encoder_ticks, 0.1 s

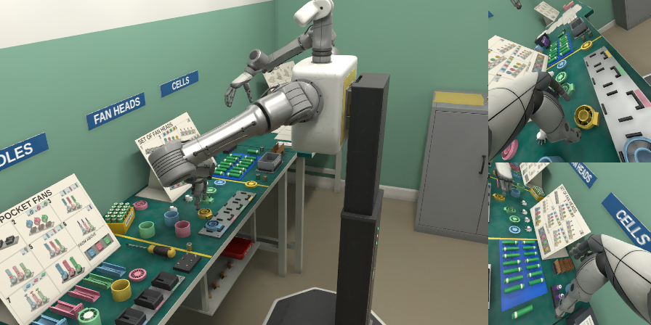R joints 83 96 -113 87 -28 41 105, 571 -499 288, 0 0 -100, 71 71 0, 104, tips 9 -10 133, 25 112 135, 6 113 135, -11 113 131. L joints 52 59 -89 121 51 -30 8, 481 123 62, 0 0 -100, -24 97 0, 42, tips 12 -11 134, 16 -91 135, 7 -47 80, -11 -43 71. Torso joints 820. Base. Camera -268 1404 863, 37 -84 -40, -92 -39 -4
2994,3146,768,3040,1735,2510,3240,104,9,-10,133,25,112,135,6,113,135,-11,113,131,2645,2719,1031,3429,2625,1702,2140,42,12,-11,134,16,-91,135,7,-47,80,-11,-43,71,820,0,0,2048

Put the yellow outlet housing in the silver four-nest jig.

2993,3145,768,3039,1735,2511,3240,104,9,-10,133,25,112,135,7,113,135,-11,113,131,2616,2700,1034,3411,2594,1704,2145,42,12,-11,134,16,-91,135,7,-47,80,-11,-43,71,820,0,0,2048
